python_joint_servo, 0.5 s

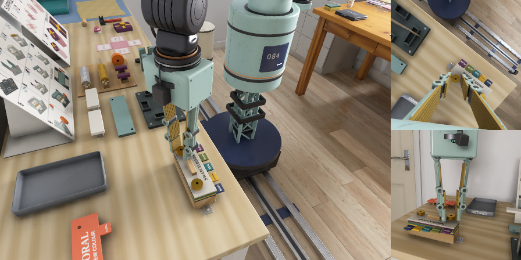R joints 49 45 110 0 25 -169, 507 -557 85, 0 0 -100, 88 48 0, 33. Torso joints 157. Camera 933 -697 552, -68 28 -68, 38 93 1
arm.servo_j([0.864, 0.790, 1.915, 0.007, 0.434, -2.943])
arm.gripper.move(0.033)
torso.move(0.157)

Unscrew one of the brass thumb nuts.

arm.servo_j([0.864, 0.781, 1.914, 0.009, 0.445, -2.644])
